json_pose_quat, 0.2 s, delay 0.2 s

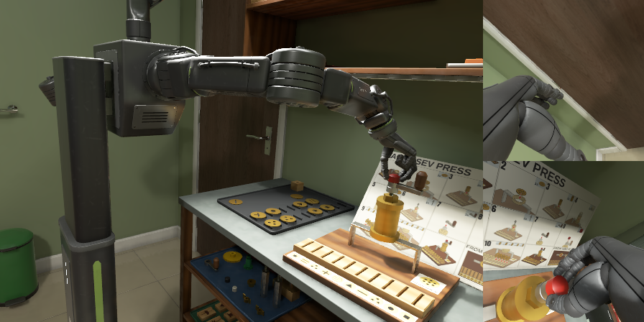R 509 -536 1093, -1 0 -100, 74 -68 -1, 23, tips 12 20 105, 20 55 106, 5 56 106, -8 35 47, -19 34 43. L 294 608 1241, 31 14 -94, -85 -40 -34, 81, tips 13 10 103, 18 -89 104, 3 -90 105, -11 -90 102, -24 -88 86. Base. Camera -287 -917 1304, 60 76 -24, 79 -60 6
{"right": {"position": [0.509, -0.536, 1.093], "rotation": [0.004, -0.915, -0.403, 0.005], "gripper": 0.023, "thumb": [0.012, 0.020, 0.105], "index": [0.020, 0.055, 0.106], "middle": [0.005, 0.056, 0.106], "ring": [-0.008, 0.035, 0.047], "little": [-0.019, 0.034, 0.043]}, "left": {"position": [0.294, 0.608, 1.241], "rotation": [0.145, -0.831, 0.530, -0.093], "gripper": 0.081, "thumb": [0.013, 0.010, 0.103], "index": [0.018, -0.089, 0.104], "middle": [0.003, -0.090, 0.105], "ring": [-0.011, -0.090, 0.102], "little": [-0.024, -0.088, 0.086]}, "base": [0.000, 0.000, 0.000]}

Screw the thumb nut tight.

{"right": {"position": [0.507, -0.536, 1.093], "rotation": [0.004, -0.623, -0.782, 0.004], "gripper": 0.032, "thumb": [0.012, 0.017, 0.105], "index": [0.020, 0.061, 0.105], "middle": [0.005, 0.063, 0.105], "ring": [-0.008, 0.034, 0.050], "little": [-0.018, 0.033, 0.046]}, "left": {"position": [0.293, 0.608, 1.241]}}
